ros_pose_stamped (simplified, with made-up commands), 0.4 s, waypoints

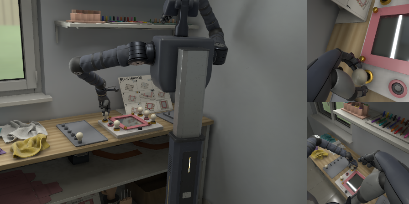R 288 -29 1459, -33 38 -87, 76 65 0, 96, tips 15 -12 123, 21 106 124, 4 106 125, -13 107 122, -28 104 102. L 496 314 843, -21 11 -97, -86 45 24, 42, tips 15 -18 125, 24 -75 125, 7 -76 126, -10 -40 66, -21 -40 59. Base. Camera -1414 618 1503, 91 -30 -28, -30 -95 5
right_pose: {position: {x: 0.2880, y: -0.0286, z: 1.4590}, orientation: {x: -0.403, y: -0.878, z: -0.107, w: 0.235}}
right_gripper: {position: 0.0960}
right_thumb: {thumb_x: 0.0150, thumb_y: -0.0121, thumb_z: 0.1231}
right_index: {index_x: 0.0211, index_y: 0.1057, index_z: 0.1242}
right_middle: {middle_x: 0.0040, middle_y: 0.1063, middle_z: 0.1253}
right_ring: {ring_x: -0.0125, ring_y: 0.1067, ring_z: 0.1216}
right_little: {little_x: -0.0282, little_y: 0.1044, little_z: 0.1022}
left_pose: {position: {x: 0.4963, y: 0.3136, z: 0.8425}, orientation: {x: 0.513, y: -0.850, z: -0.105, w: 0.062}}
left_gripper: {position: 0.0424}
left_thumb: {thumb_x: 0.0146, thumb_y: -0.0180, thumb_z: 0.1245}
left_index: {index_x: 0.0241, index_y: -0.0750, index_z: 0.1252}
left_middle: {middle_x: 0.0066, middle_y: -0.0757, middle_z: 0.1257}
left_ring: {ring_x: -0.0098, ring_y: -0.0405, ring_z: 0.0660}
left_little: {little_x: -0.0212, little_y: -0.0395, little_z: 0.0590}
base: {forward: 0.0000, left: 0.0000, turn_left: 0.000}

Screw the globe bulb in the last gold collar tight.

right_pose: {position: {x: 0.2876, y: -0.0285, z: 1.4588}, orientation: {x: -0.403, y: -0.878, z: -0.107, w: 0.234}}
right_thumb: {thumb_x: 0.0149, thumb_y: -0.0120, thumb_z: 0.1231}
left_pose: {position: {x: 0.4973, y: 0.3141, z: 0.8423}, orientation: {x: 0.790, y: -0.602, z: -0.073, w: 0.095}}
left_gripper: {position: 0.0304}
left_thumb: {thumb_x: 0.0146, thumb_y: -0.0240, thumb_z: 0.1245}
left_index: {index_x: 0.0241, index_y: -0.0700, index_z: 0.1252}
left_middle: {middle_x: 0.0066, middle_y: -0.0697, middle_z: 0.1257}
left_ring: {ring_x: -0.0099, ring_y: -0.0404, ring_z: 0.0658}
left_little: {little_x: -0.0208, little_y: -0.0395, little_z: 0.0591}
